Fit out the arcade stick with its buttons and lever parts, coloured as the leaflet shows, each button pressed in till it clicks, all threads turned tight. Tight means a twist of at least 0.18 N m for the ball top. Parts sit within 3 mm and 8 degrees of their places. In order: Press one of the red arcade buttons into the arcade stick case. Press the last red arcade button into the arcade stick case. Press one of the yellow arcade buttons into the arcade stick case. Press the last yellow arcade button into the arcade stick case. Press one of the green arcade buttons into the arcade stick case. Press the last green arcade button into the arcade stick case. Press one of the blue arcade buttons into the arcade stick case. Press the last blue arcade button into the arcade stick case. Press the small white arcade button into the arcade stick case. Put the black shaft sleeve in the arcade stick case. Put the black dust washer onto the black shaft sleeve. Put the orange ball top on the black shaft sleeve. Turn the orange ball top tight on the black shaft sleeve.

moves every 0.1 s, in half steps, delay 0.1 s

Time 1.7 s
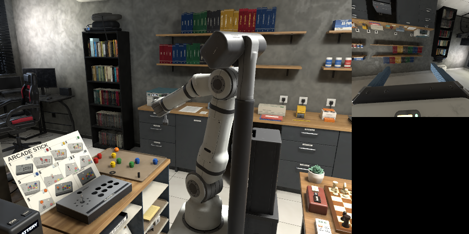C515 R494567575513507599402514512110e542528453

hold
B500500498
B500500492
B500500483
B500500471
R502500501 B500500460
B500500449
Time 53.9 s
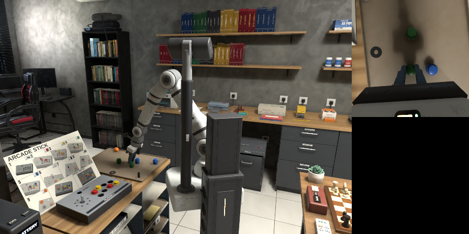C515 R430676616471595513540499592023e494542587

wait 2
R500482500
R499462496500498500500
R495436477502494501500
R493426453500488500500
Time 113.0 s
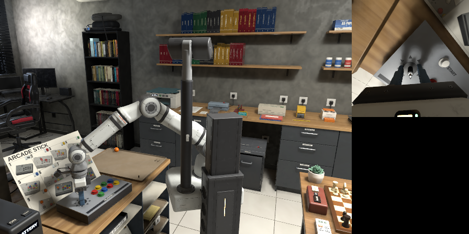C515 R395671505500600500462500593037e469566535

hold
R500502500500500500510
hold
hold
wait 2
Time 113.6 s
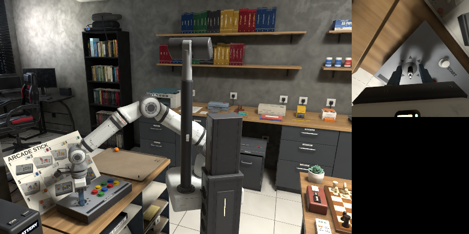C515 R395672505500600500462500593047e469566535

hold
R500492500
R500472500
R499446510500502500500
R499426529500504500500
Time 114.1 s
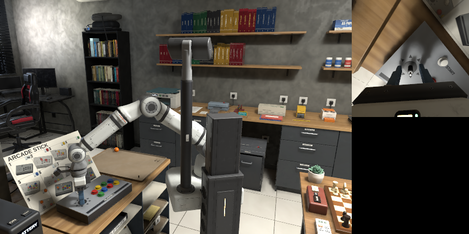C515 R395668505500600500462500593047e470565535

R498434554500512500500
R498460573500524500500
R500486589500534500500
R499498597501540498500
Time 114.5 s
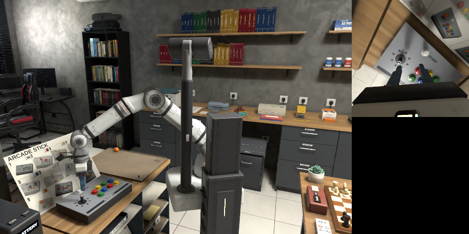C515 R395658516500600500473500596047e474558541

R498502605501542498500
R497504609500542500500
R496506613500542500500
R498506613500542500500
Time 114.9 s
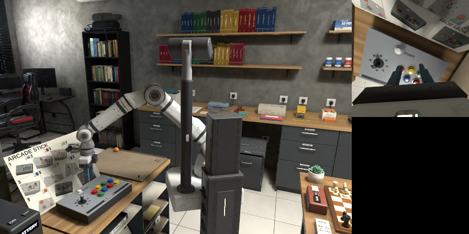C515 R395658537500600500501500600047e475555551

R496508613500542500500
R498506613502542501500
R498504613503540499500
R498506611501540498500
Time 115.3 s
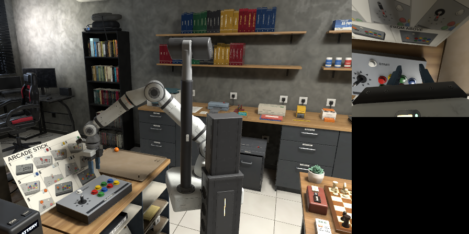C515 R395659557500600500527500596047e475553561

R496506611500542500500
R496506611500542500500
R496506613502542501500
R496508613502542501500
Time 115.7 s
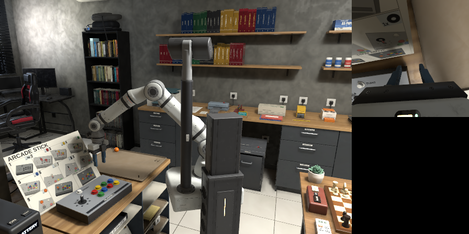C515 R395661581501600500556500583047e474554572

R498506613502542501500
R500506614500542500500
R497506615500542500500
R496508617500542500500
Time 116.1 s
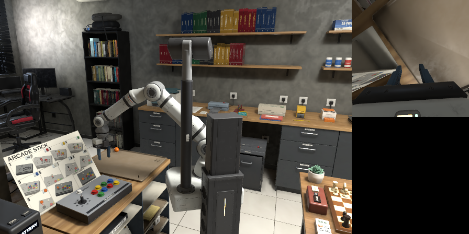C515 R395662604501600500578499563047e473557582

R496506617500540500500
R498506620500540500500
R497506621502542501500
R497506621502542501500
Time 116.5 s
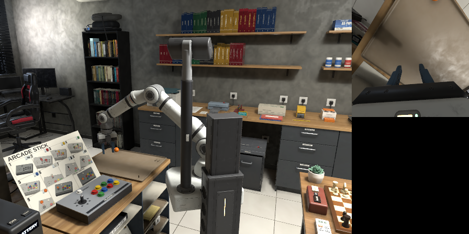C515 R394663628501600499592499539047e471563594

R498506620502540501500
R497506621500540500500
R498508613500540500500
R498508599500540500500
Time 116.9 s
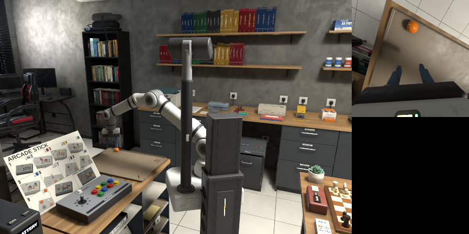C515 R394664649501600500599499515047e469572606

R498510588502536501500
R499516590502530501500
R498526582502520501500
R498532561500510500500
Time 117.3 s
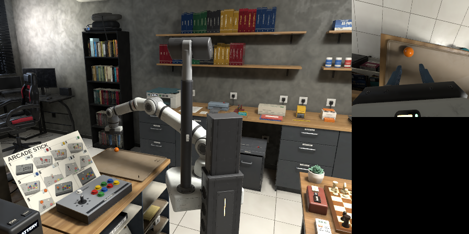C515 R394667670501600500599499488047e468585617

R498526531
hold
hold
hold
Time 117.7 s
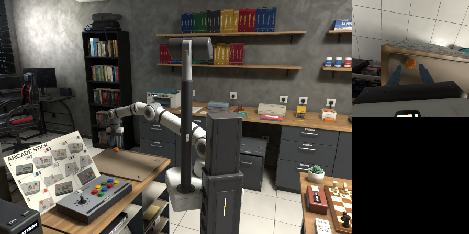C515 R394672676501600499599499485047e467595622

hold
R500516500502502501500
R500532500
R501546498
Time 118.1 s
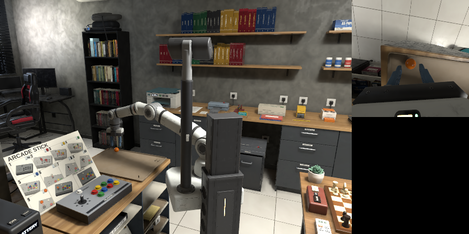C515 R394673676501600500599500484047e467595622

R500544500
R500532500
R500520500
hold
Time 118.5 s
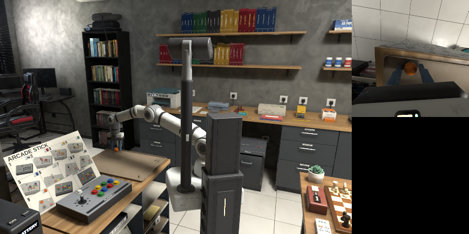C515 R394681676501600500599499484047e466598622

hold
hold
R500500500499500502460
R500500500500500500460
R502500501500500500460
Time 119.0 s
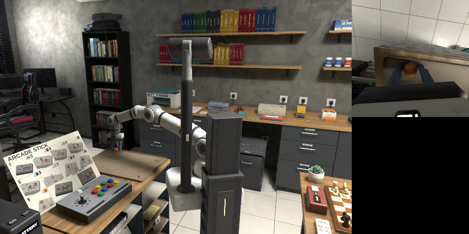C515 R394682676500600500599500484047e466598623

R501500498500500500460
R500500500500500500465
hold
R500500500
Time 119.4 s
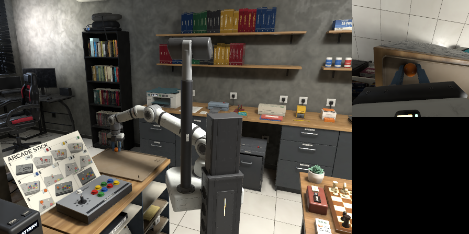C515 R394682676500600500599500484033e466598623

hold
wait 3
R501480498
R501460492
R501440465500496500500
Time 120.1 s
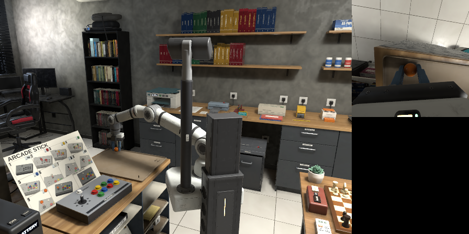C515 R394680676500600500599500484033e466598622

R503438436500490500500
R502448418500480500500
R503468417500470500500
R501484410498464499500
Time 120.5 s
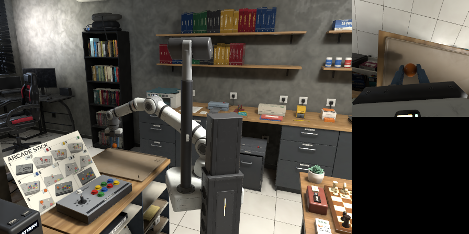C515 R394670666500600501600500491033e468583616

R500488399500460500500
R504488387500460500500
R504490381501460498500
R502490380499460497500
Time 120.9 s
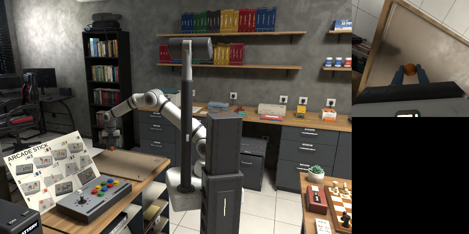C515 R394667643500600501598500521033e469571605

R502490380499460497500
R504488383500460500500
R504490383500460500500
R503490385500460500500
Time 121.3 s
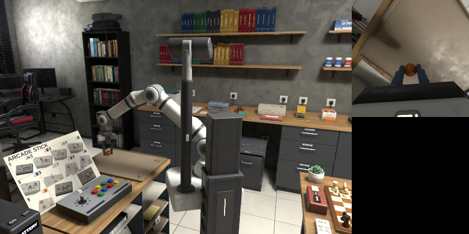C515 R395665620500600501588499547033e471563593

R503490385498460499500
R504490387498458499500
R504490387498458499500
R504490389500460500500
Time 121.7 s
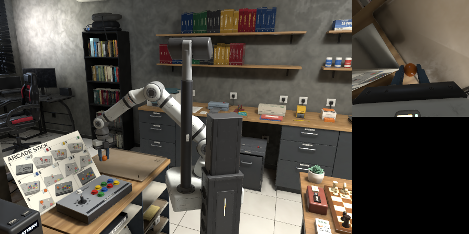C515 R395663597500600501571499570033e472557581

R504490389500460500500
R504490389500460500500
R503492391500458500500
R503492391499458497500
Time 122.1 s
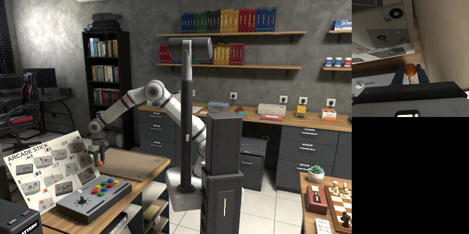C515 R395661575500600501549499587033e474554571

R503490391499458497500
R503490391500460500500
R504492389500460500500
R504490389500460500500
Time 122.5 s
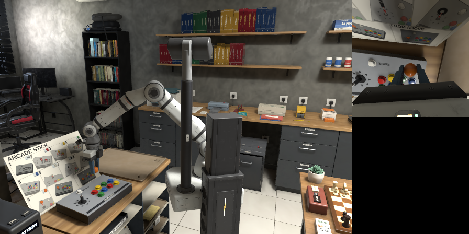C515 R395660553500600501522499597033e474554561

R504490389498460499500
R504490389498460499500
R505492392500458500500
R503494404500458500500
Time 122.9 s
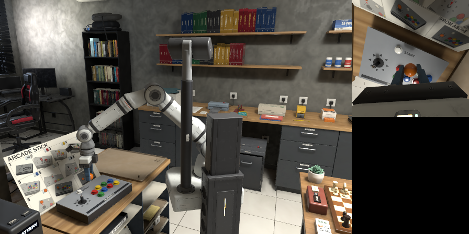C515 R395658534501600501498499600033e475555550

R501494416500460500500
R502496418498466499500
R501502416498472499500
R503510429499482502500
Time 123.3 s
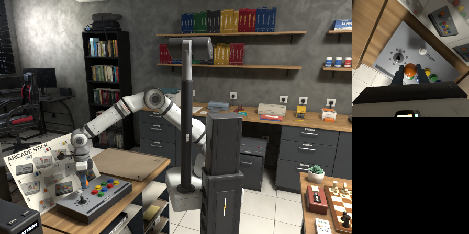C515 R395657516501600501471499596033e474558542

R502516450500490500500
R502512475
hold
hold
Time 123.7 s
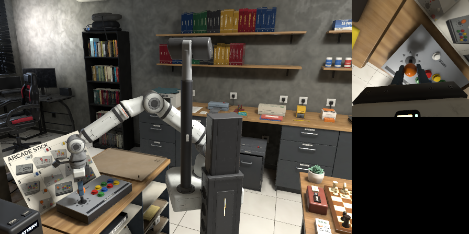C515 R395659505501600501462499593033e473561536

hold
hold
R499504502
R497508501
R497512501
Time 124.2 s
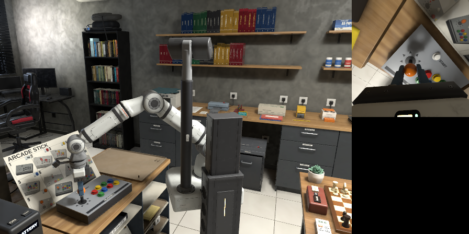C515 R395660505501600501462499593033e473561536

R499512502
R502510501
R500508500
hold
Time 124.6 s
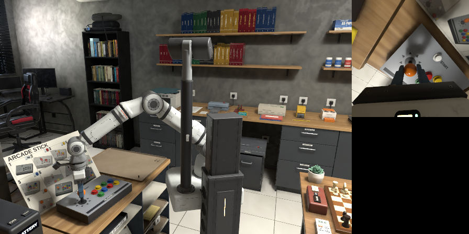C515 R395662505501600501462500593033e472562536

hold
R499504502500540500500
R499504502499582502500
R499504502500606500500
R499504502500608500500
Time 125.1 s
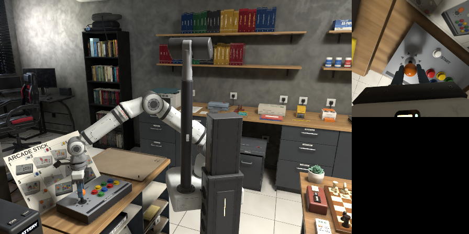C515 R395662505500600501487500599033e472562536

R499504502500608500500
R499504502500608500500
R499504502500608500500
R499504502499608502500
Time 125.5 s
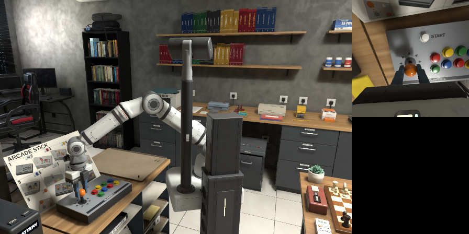C515 R395662505501600501549499587033e472562536

R499504502499608502500
R499504502497608501500
R499504502497610501500
R499504502499610502500
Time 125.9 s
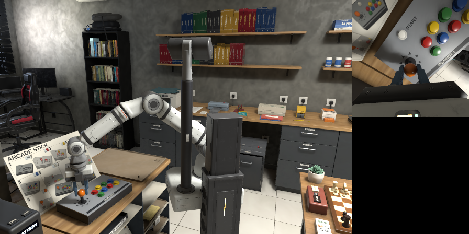C515 R395662505501600501595499532033e472562536

R499504502500608500500
R500504500500608500500
R500504500499608502500
R500502500499602502500
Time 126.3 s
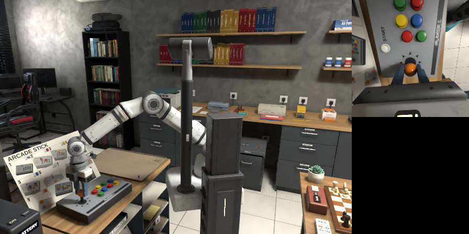C515 R395662505501600500592499460033e472562536

R500498500500568500500
R500494500500530500500
hold
hold
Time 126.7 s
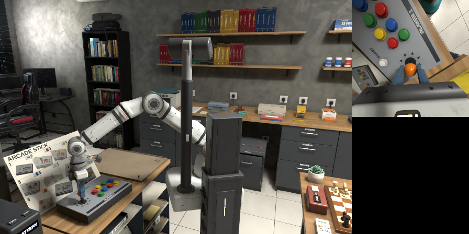C515 R396662505501600500555500416033e472562536

R499498502
R499500502500500500511
hold
hold
hold
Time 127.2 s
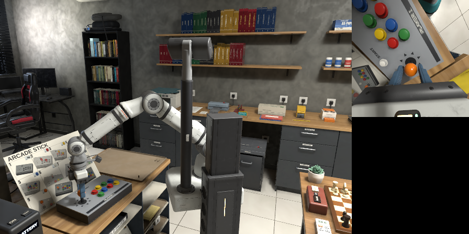C515 R395662505501600500555500416044e472562536

R503502499500492500500
R502502501500454500500
R500500500502412501500
R499498502502386501500
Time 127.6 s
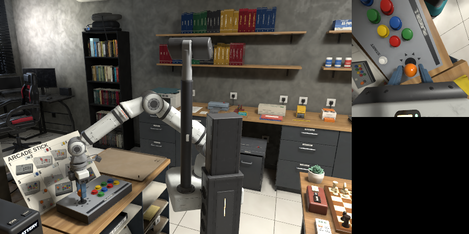C515 R396662505500600500570500429044e472562536

R500500500500378500500
R500500500500378500500
R500500500500378500500
R500500500502378501500
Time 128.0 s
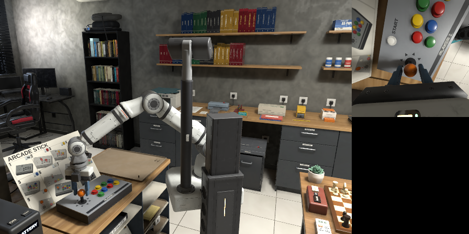C515 R395662505500600501600500503044e472562536

R500500500503378499500
R498500499503378499500
R498500499501378498500
R500500500500380500500
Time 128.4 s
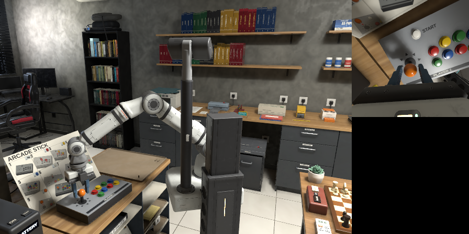C515 R395662505500600501564499577044e472562536

R500498500500380500500
R500498500500378500500
R500500500500378500500
R500500500500378500500
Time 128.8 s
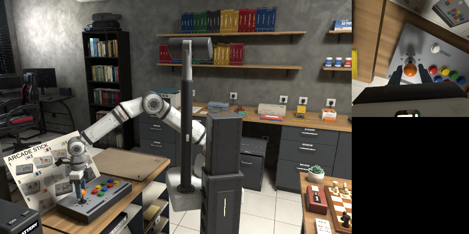C515 R395662505500600501486500599044e472562536

R501500498502378501500
R501500498502378501500
R502500501502380501500
R502498501500380500500
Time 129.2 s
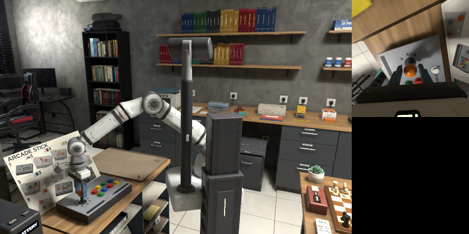C515 R395662505500600501417500556044e472562536

R500498500500378500500
R500500500502378501500
R500500500502378501500
R502500501502378501500
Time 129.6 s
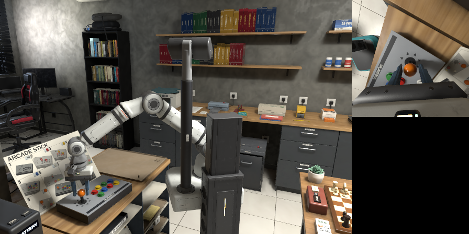C515 R395662505500600500401500486044e472562536

R502500501501378498500
R502500501501380498500
R499500502500380500500
R499500502499378502500
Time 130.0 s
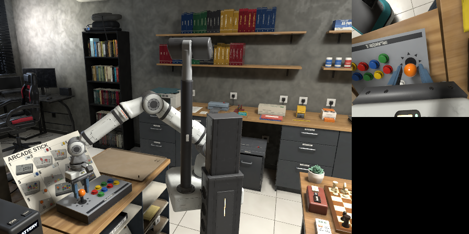C515 R396662505501600501453501412044e472562536

R499500502500386500500
R500498500502424501500
hold
hold
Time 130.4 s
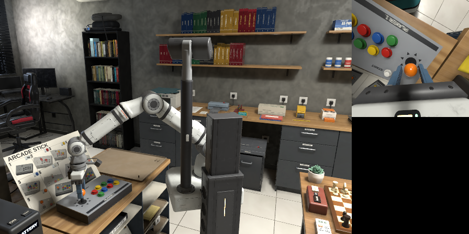C515 R395662505501600501513501401044e472562536

R500500500500500500460
R500502500500500500460
R500502500500500500460
R502500501500500500465
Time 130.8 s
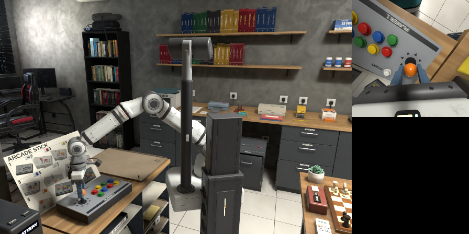C515 R395662505500600501516501401035e472562536

hold
hold
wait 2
R502500501498548499500
R500500500498594499500
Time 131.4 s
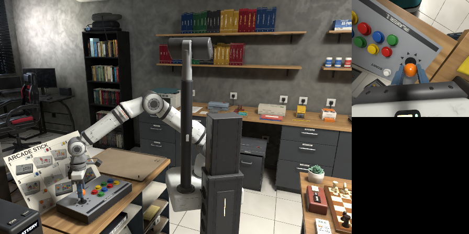C515 R395662505500600501515501401032e472562536

R500500500498620499500
R500500500498622499500
R500500500497622501500
R500500500497622501500
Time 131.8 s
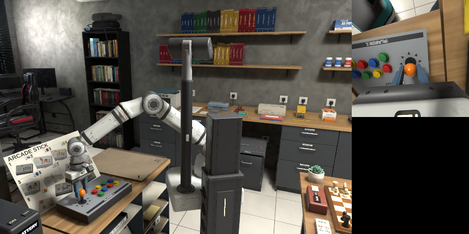C515 R395662505501600501447501415032e472562536

R500500500497622501500
R500500500497622501500
R500500500499622502500
R500500500499620502500
